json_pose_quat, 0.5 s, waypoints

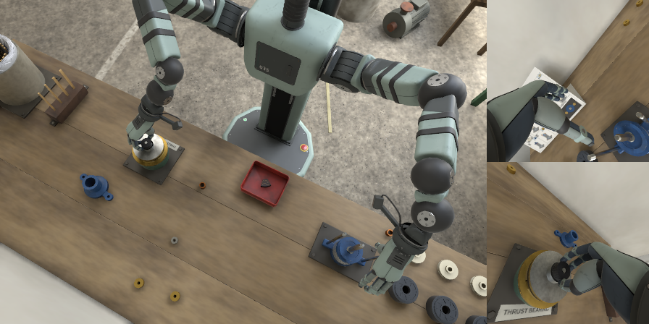R 519 -243 111, 0 0 -100, 87 -49 0, 20, tips 4 24 103, 22 60 106, 2 52 104, -8 34 50. L 567 449 244, -1 1 -100, -100 0 1, 81, tips 13 10 103, 18 -89 104, 3 -89 105, -11 -90 102. Base. Camera 766 198 994, -35 -16 -92, -47 88 3
{"right": {"position": [0.519, -0.243, 0.111], "rotation": [0.000, -0.863, -0.506, -0.001], "gripper": 0.020, "thumb": [0.004, 0.024, 0.103], "index": [0.022, 0.060, 0.106], "middle": [0.002, 0.052, 0.104], "ring": [-0.008, 0.034, 0.050]}, "left": {"position": [0.567, 0.449, 0.244], "rotation": [0.001, -0.707, 0.707, 0.006], "gripper": 0.081, "thumb": [0.013, 0.010, 0.103], "index": [0.018, -0.089, 0.104], "middle": [0.003, -0.089, 0.105], "ring": [-0.011, -0.090, 0.102]}, "base": [0.000, 0.000, 0.000]}

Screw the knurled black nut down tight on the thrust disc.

{"right": {"position": [0.520, -0.242, 0.112], "rotation": [0.001, -0.525, -0.851, -0.004], "gripper": 0.041, "thumb": [0.014, 0.012, 0.104], "index": [0.020, 0.067, 0.106], "middle": [0.004, 0.067, 0.105], "ring": [-0.008, 0.034, 0.054]}, "left": {"position": [0.566, 0.448, 0.245]}, "base": [0.000, 0.000, 0.001]}
